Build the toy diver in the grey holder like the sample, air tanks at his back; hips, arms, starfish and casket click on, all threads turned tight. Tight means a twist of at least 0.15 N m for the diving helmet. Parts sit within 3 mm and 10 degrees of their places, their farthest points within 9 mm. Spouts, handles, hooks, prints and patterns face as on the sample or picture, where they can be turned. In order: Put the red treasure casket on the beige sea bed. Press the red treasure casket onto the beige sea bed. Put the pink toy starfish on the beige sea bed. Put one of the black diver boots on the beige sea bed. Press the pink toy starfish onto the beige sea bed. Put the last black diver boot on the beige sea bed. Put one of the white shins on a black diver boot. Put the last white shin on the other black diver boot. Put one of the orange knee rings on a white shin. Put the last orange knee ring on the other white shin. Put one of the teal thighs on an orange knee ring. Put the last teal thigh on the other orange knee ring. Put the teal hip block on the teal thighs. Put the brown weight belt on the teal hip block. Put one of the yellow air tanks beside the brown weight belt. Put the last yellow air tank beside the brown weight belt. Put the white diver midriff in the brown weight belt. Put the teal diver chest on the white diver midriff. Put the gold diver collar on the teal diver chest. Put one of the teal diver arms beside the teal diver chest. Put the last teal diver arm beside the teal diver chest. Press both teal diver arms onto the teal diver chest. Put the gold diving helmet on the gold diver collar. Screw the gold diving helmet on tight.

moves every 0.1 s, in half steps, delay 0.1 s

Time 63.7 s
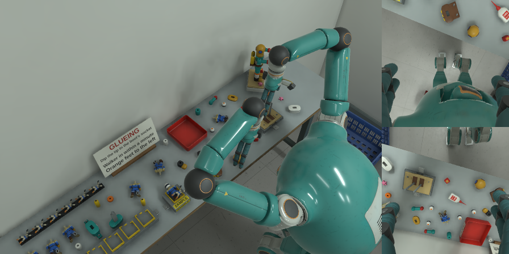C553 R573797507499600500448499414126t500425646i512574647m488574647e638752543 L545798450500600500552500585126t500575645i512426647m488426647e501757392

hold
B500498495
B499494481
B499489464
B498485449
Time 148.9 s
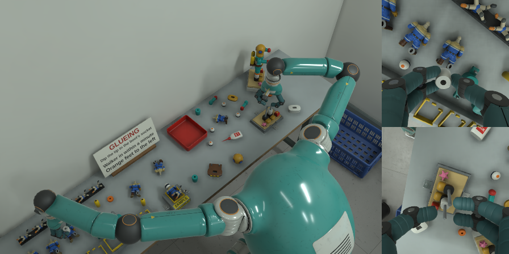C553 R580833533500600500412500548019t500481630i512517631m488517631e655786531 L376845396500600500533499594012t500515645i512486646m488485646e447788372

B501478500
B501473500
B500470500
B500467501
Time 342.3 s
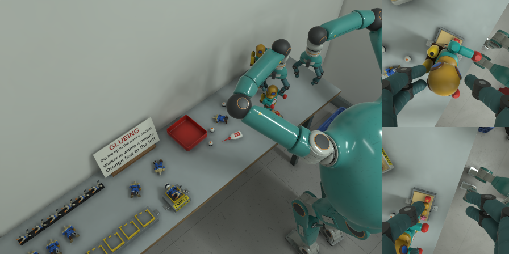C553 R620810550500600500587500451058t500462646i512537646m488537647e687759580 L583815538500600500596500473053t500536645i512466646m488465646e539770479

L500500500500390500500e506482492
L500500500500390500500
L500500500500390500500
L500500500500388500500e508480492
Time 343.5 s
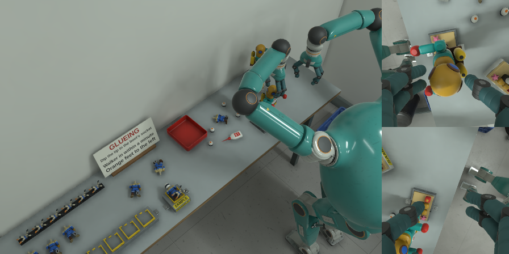C553 R620810550500600500587500451058t500462646i512537646m488537647e687758580 L583815538500600500446500584053t500536645i512466646m488465646e543761475

L500500500498390500500e498506504
L500500500500390500500
L500500498500390500500e498502500
L502500498500390500500
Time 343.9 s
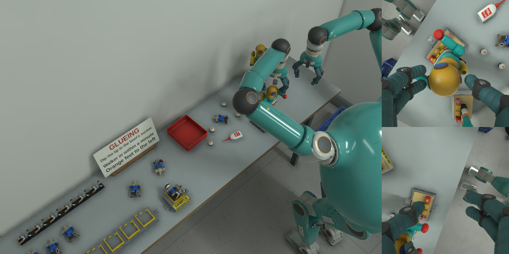C553 R620810550500600500587500451058t500462646i512537646m488537647e687759580 L582815538500600500401500515053t500536645i512466646m488465646e543760475

L500502500500394500500t500496500i500503500m500503500
L500500500500412500500t500495500i500504500m500504500
L500498500500436498500t500498500i500503500m500503500
L500500500500466500500t500494499i500505499m500505499
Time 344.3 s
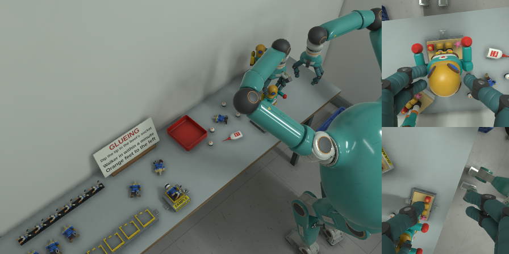C553 R620810550500600500587500451058t500462646i512537646m488537647e687758580 L583815538500600500422500438048t500533645i512468646m488468646e544759474

L500500500500490500500t500485497i500512498m500512498
Lt500500501i500500501m500500501
Li500497501m500497501
Lt500499500i500501500m500501500
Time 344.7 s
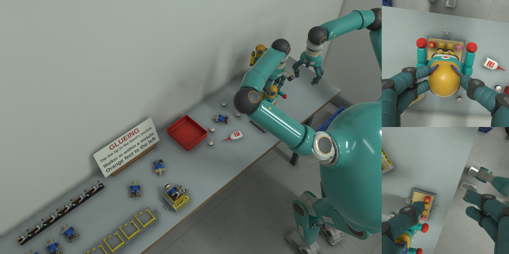C553 R620810550500600500587500451058t500462646i512537646m488537647e687758580 L583815538500600500428500431037t500527644i512473646m488473646e544759474

Lt500487497i500510498m500510498
L500500500500502500500t500477493i500517496m500518496
L500500500500506500500t500500501i500499500m500500501
L500500500500510500500t500492498i500505499m500505499
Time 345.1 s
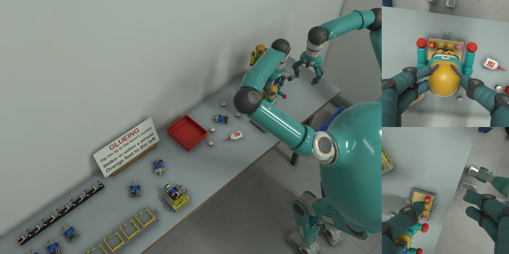C553 R620810550500600500587500451058t500462646i512537646m488537647e687758580 L583815538500600500428500431035t500526645i512474646m488474646e544759474

L500500500500522500500t500483495i500512497m500512497
L500500500500542500500t500477491i500518495m500517494
L500500500502572500500
L500500500502598500500t500477491i500519495m500518494e494514504
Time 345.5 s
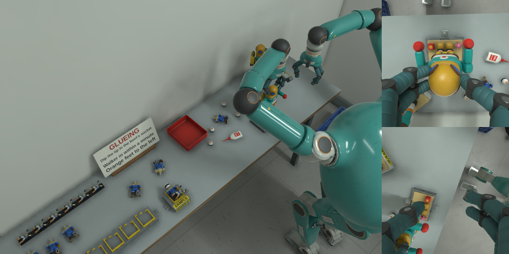C553 R620810550500600500587500451058t500462646i512537646m488537647e687758580 L583815538500600500416500446034t500526645i512474646m488474646e544760474

L502500500500610500500
L502500500500612500500
L500500502500610500500i500518495e494514508
L500500502500610500500
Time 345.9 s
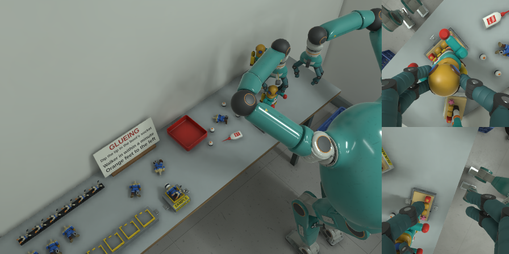C553 R620810550500600500587500451058t500462646i512537646m488537647e687759580 L583815538500600500402500522034t500525645i512474646m488475646e542764476

L502500500500612500500
L502500500502612500500
L502502500502610500500e496512506
L502502498500610500500
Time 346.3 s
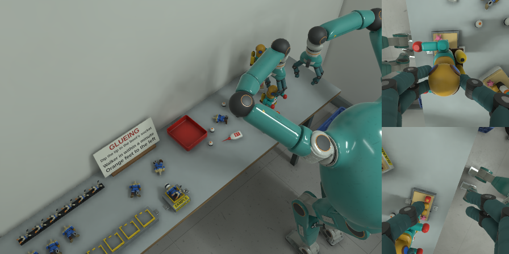C553 R620810550500600500587500451058t500462646i512537646m488537647e687758580 L583815538500600500451500587034t500525645i512474646m488475646e540768478

L502500498500612500500
L500502500500612500500
L498502500500610500500e496514506
L500502498500610500500
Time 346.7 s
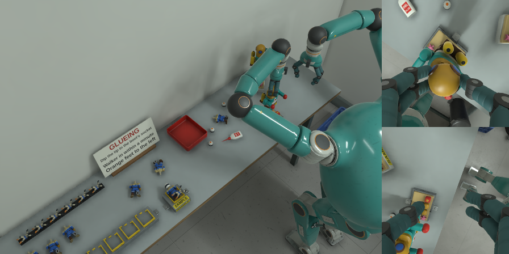C553 R620810550500600500587500451058t500462646i512537646m488537647e687759580 L583815538500600500543500590034t500525645i512474646m488475646e539772480

L500502498502612500500
L500502498500612500500e494518506
L500502498500610500500
L500502498500610500500
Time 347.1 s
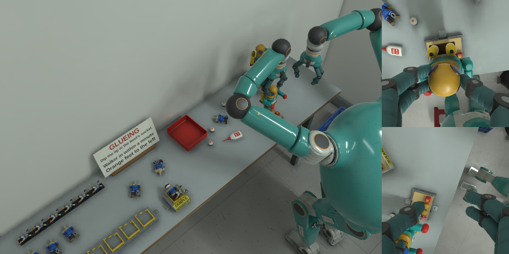C553 R620810550500600500587500451058t500462646i512537646m488537647e687759580 L583815538500600500593500538034t500525645i512474646m488475646e538775482

L500502498500612498500e496516506
L500502498500612498500e498502498
L498500498500610500500e500496496
L498500498500610500500
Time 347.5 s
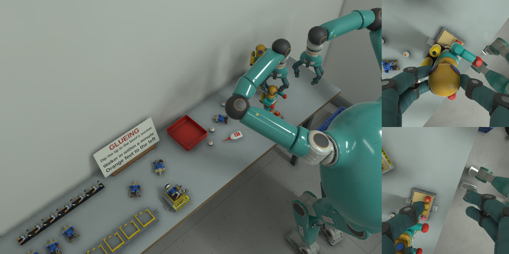C553 R620810550500600500587500451058t500462646i512537646m488537647e687758580 L583815538500600500585500447034t500525645i512474646m488475646e538777483

L500500498500612500500e500498498
L500502498500612500500
L498500498500610500500e498508502
L498500500498608500500
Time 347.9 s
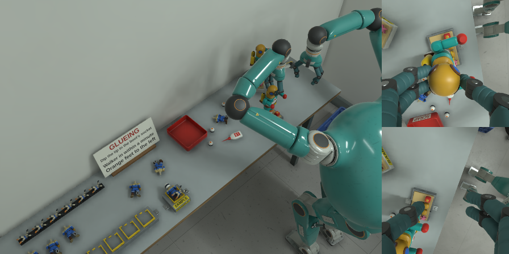C553 R620810550500600500587500451058t500462646i512537646m488537647e687758580 L583815538500600501516501401034t500525645i512474646m488475646e537778483

L500502500500588500500
L500500500500562500500t500483494i500514496m500514496
L500500500498534500500t500494498i500505499m500505499
Lt500501500i500499500m500499500
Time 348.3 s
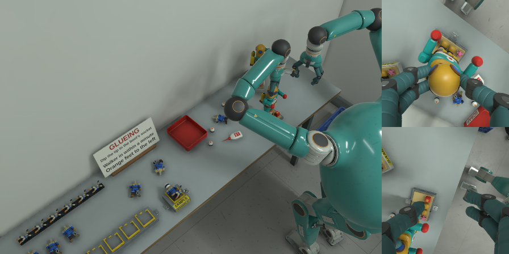C553 R620810550500600500587500451058t500462646i512537646m488537647e687758580 L583815538500600500459500409034t500526645i512474646m488474646e537781484

Lt500502500i500498500m500498500
Lt500503500i500497500m500497500
Lt500504500i500496500m500496500
Lt500508500i500492500m500492500
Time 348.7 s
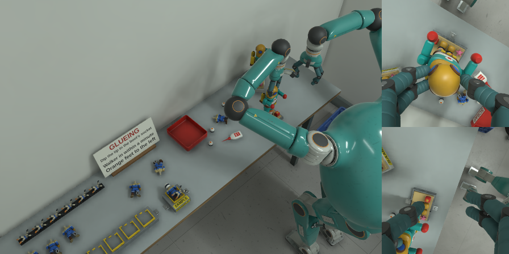C553 R620810550500600500587500451058t500462646i512537646m488537647e687758580 L583815538500600500458500409041t500529645i512471646m488471646e537781485

Li500494500
Lm500495500
hold
L500500500502496500500e500492494
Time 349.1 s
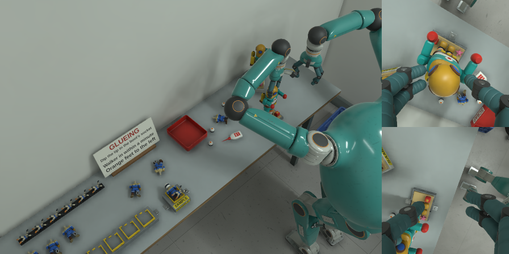C553 R620810550500600500587500451058t500462646i512537646m488537647e687758580 L583815538500600500458500409053t500536645i512465646m488465646e537781485

L500500500500476500500
L500500498500450500500
L500500500500422500500
L500500500500398500500e502484490
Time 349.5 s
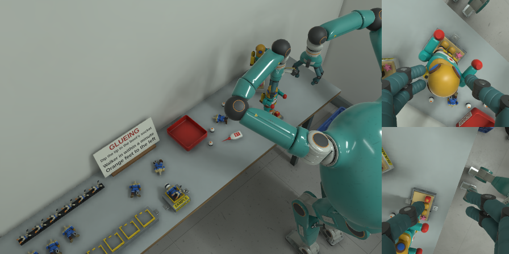C553 R620810550500600500587500451058t500462646i512537646m488537647e687758580 L583815538500600500493500400054t500536645i512465646m488465646e537779483

L500500500500388500500
L500498500500386500500e504480490
L502500502500386500500
L502500502500386500500e504480490
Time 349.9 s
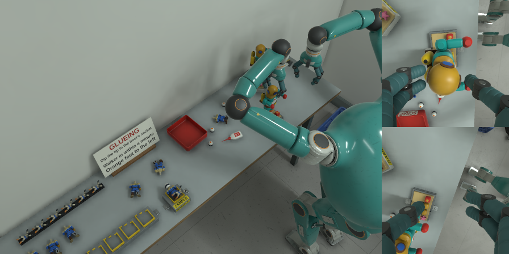C553 R620810550500600500587500451058t500462646i512537646m488537647e687759580 L583815538500600500563500422054t500536645i512465646m488465646e538776482

L500500500500386500500
L500500500500386500500
L500500500500386500500e504480488
L500500502500386500500
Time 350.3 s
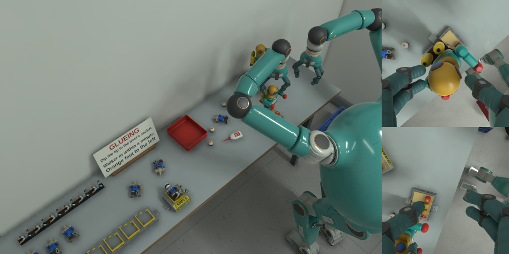C553 R620810550500600500587500451058t500462646i512537646m488537647e687758580 L583815538500600500600500508054t500536645i512465646m488465646e539771479

L500500500500386500500
L500500500500386500500e506482492
L498500500500386500500
L500498502500390500500t500496500i500504500m500504500
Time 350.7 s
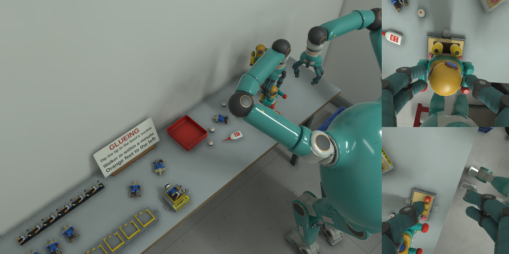C553 R620810550500600500587500451058t500462646i512537646m488537647e687758580 L583815538500600500558500581054t500536645i512465646m488465646e540767478

L500500500500410500500t500497500i500502500m500502500
L500500500500436500500t500489498i500508499m500508499e506486494
L498500500500466500500t500498500i500502500m500502500
Lt500490498i500509499m500509499
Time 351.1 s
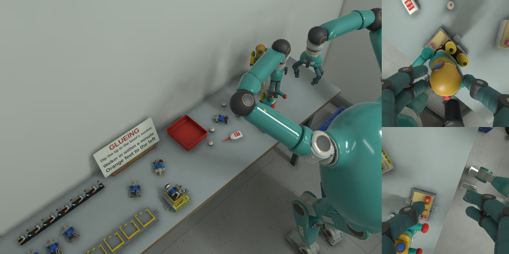C553 R620810550500600500587500451058t500462646i512537646m488537647e687758580 L583815538500600500513500599044t500530644i512469646m488469646e541765477

Lt500503502i500499501m500499501
hold
Lt500505502i500496501
Lt500501500i500505500m500505500
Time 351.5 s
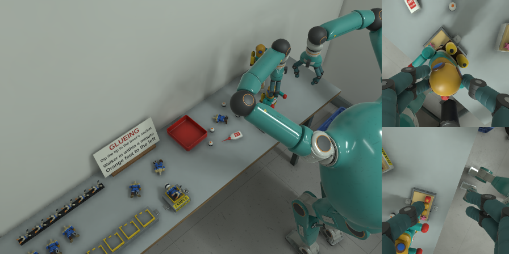C553 R620810550500600500587500451058t500462646i512537646m488537647e687758580 L583815538500600500511500599045t500532646i512470647m488470647e541765477

Lt500499499i500505500m500505500
L498502500498502500500t500498499i500505500m500505500
L498502500498504500500i500505500m500505500
L500500500500510500500i500505500m500505500
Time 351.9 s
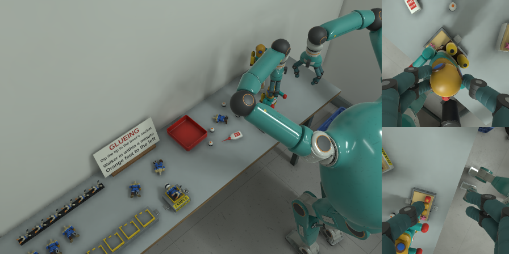C553 R620810550500600500587500451058t500462646i512537646m488537647e687758580 L582815538500600499513501599039t500531645i512475647m488474647e541765477

L500500500500524500500i500505500m500501500
L500500500500542500500t500494499i500504499m500504499
L500500502500568500500t500485496i500510497m500510497
L500500500500588500500t500476492i500516494m500517494e496510504
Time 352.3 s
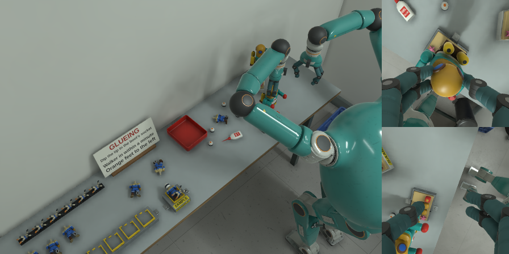C553 R620810550500600500587500451058t500462646i512537646m488537647e687758580 L582815538500600499544501590036t500530645i512477647m488476647e541767478

L502500500500596500500t500476492i500518494m500518494
L502500500500598500500t500476492i500518494m500519494
L500500500500596498500
L500500498500596498500e496510502
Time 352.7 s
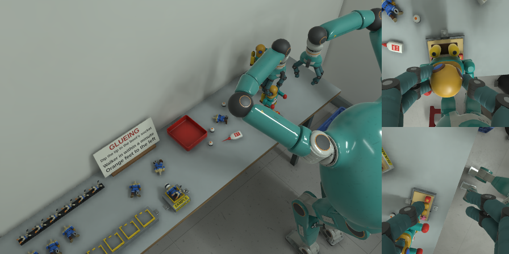C553 R620810550500600500587500451058t500462646i512537646m488537647e687758580 L583815538499600499589501545034t500528645i512478646m488477646e540769479

L500500498502598500500
L500500498502598500500
L500500498500596500500
L500500498500590500500e498510506
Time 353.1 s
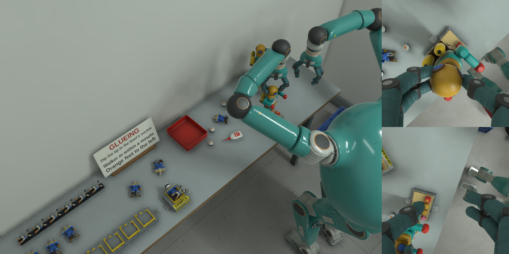C553 R620810550500600500587500451058t500462646i512537646m488537647e687758580 L583815538499600500594501465034t500528645i512478646m488477646e538773480

L500500498500572500500
L500500498500556500500
L500500498498548500500
L500502500498546500500
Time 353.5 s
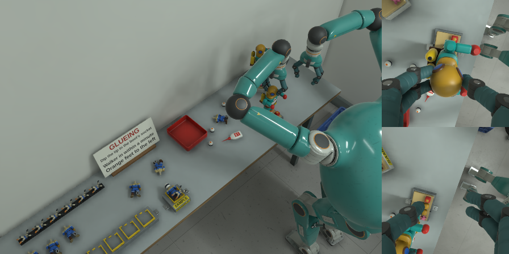C553 R620810550500600500587500451058t500462646i512537646m488537647e687758580 L583815538499600500568501426034t500528645i512478646m488477646e538775481

L500502500500546498500
L500500498500546498500e498504498
L498500498500546500500
L500500498500542500500
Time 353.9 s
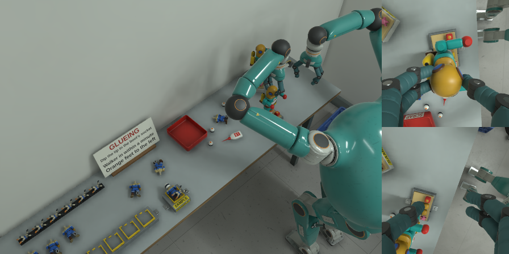C553 R620810550500600500587500451058t500462646i512537646m488537647e687758580 L583815538500600501543501410034t500528645i512478646m488477646e538776482

L500500498498532500500
L500502498498522500500
L500502498500516500500
L500500498500516500500
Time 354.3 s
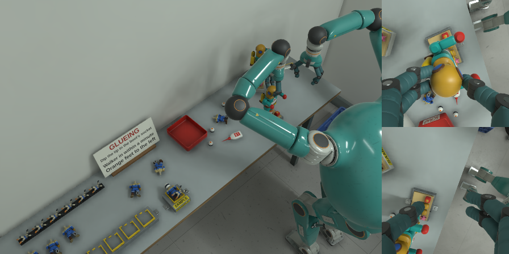C553 R620810550500600500587500451058t500462646i512537646m488537647e687758580 L583815538500600501521501402034t500528645i512478647m488477646e537778482

L500500498500516500500
L500502500498516500500
hold
hold
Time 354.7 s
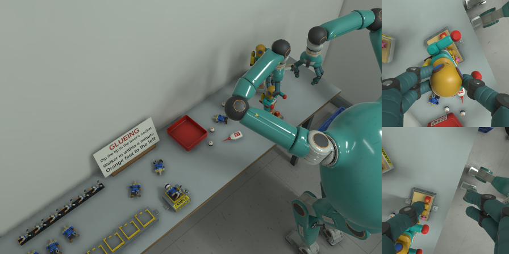C553 R620810550500600500587500451058t500462646i512537646m488537647e687758580 L583815538500600500512500401034t500528645i512478647m488477646e537778483

L500500498500502500500t500479493i500517494m500517494
Lt500490498i500508498m500508498
Lt500501500i500499500m500499500
Lt500502500i500498500m500498500
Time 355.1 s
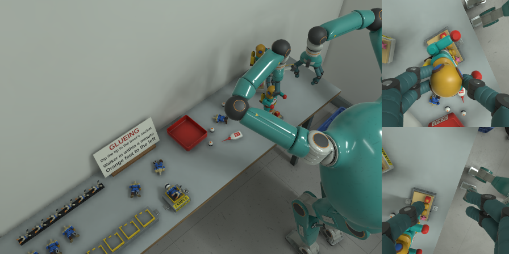C553 R620810550500600500587500451058t500462646i512537646m488537647e687758580 L583815538500600501512501401035t500529645i512477647m488476646e537778483

Lt500503500i500497500m500497500
Lt500504500i500497500m500497500
Lt500508500i500489500m500490500
Lt500506500i500488499m500489499
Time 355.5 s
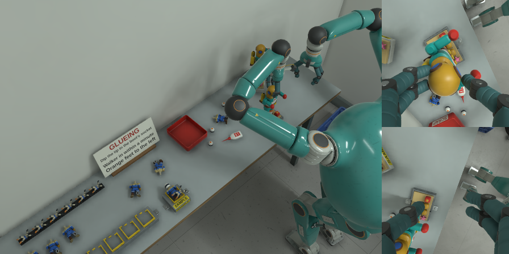C553 R620810550500600500587500451058t500462646i512537646m488537647e687758580 L583815538500600500512500401043t500532645i512472647m488472647e537778483

Lt500503500i500491499m500492499
Li500497500m500497500
hold
L500490500i500501500
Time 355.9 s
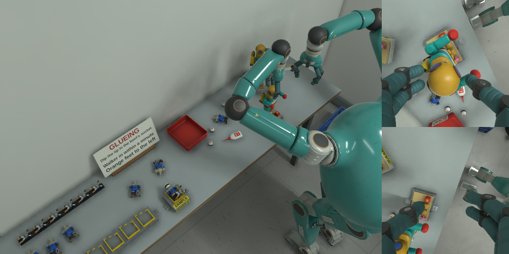C553 R620810550500600500587500451058t500462646i512537646m488537647e687758580 L583815538500600500512500401056t500537645i512463647m488463646e537778483

L500476500i500501500e506478494
L496460496e510462486
L492444490t500502500i500499500m500499500e510458480
L478448476t500511500i500490500m500490500e502470468
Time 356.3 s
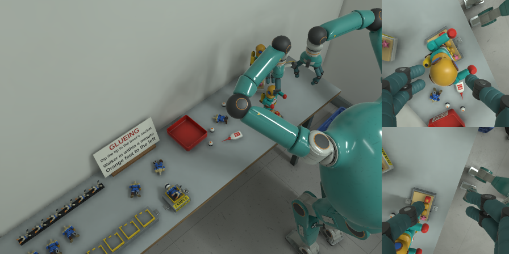C553 R620810550500600500587500451058t500462646i512537646m488537647e687758580 L582807537500600500512500401056t500537645i512464647m488464647e539772480

L461466463t500514500i500486500m500486500e489488452
L447482449i500488500m500488500e479504436
L437490437e477510422
L433494435
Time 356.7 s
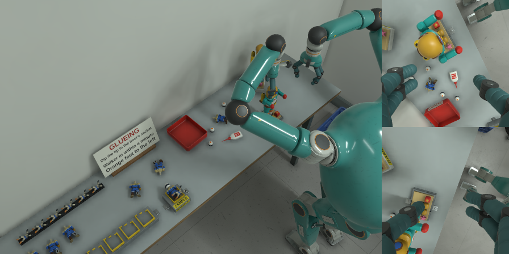C553 R620810550500600500587500451058t500462646i512537646m488537647e687758580 L573802528500600501512501401080t500549645i512452647m488451647e537770471

L435494437
L449494451
L468496468
L484498484
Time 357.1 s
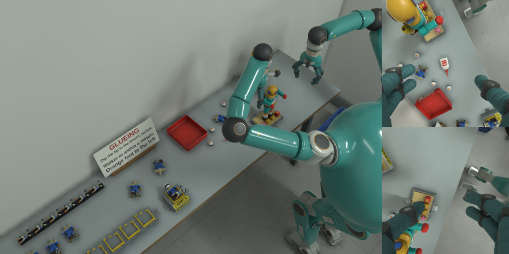C553 R620810549500600500587500451058t500462646i512537646m488537647e687758580 L560800515500600501512501401083t500550645i512450647m488450647e533774455

L494500494500500500500
hold
hold
hold
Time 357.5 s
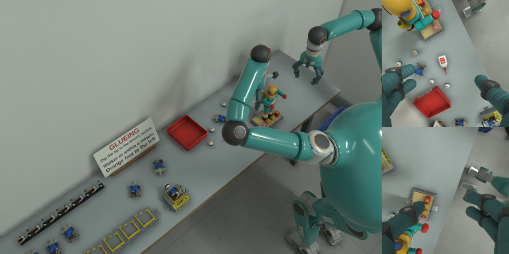C553 R620810550500600500587500451058t500462646i512537646m488537647e687758580 L559800514500600501512501401083t500550645i512450647m488450647e533774452

hold
hold
hold
hold
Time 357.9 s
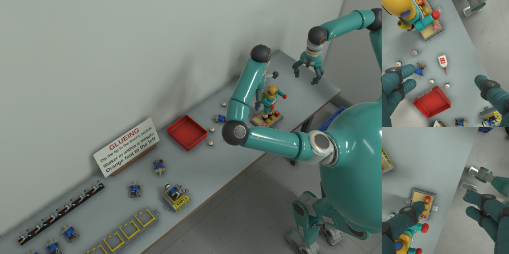C553 R620810550500600500587500451058t500462646i512537646m488537647e687758580 L559800514500600500512500401083t500550645i512450647m488450647e533774452

hold
hold
hold
hold
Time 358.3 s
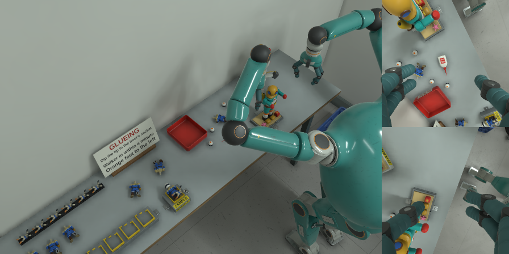C553 R620810550500600500587500451058t500462646i512537646m488537647e687758580 L559800514500600500512501401083t500550645i512450647m488450647e533774452

done
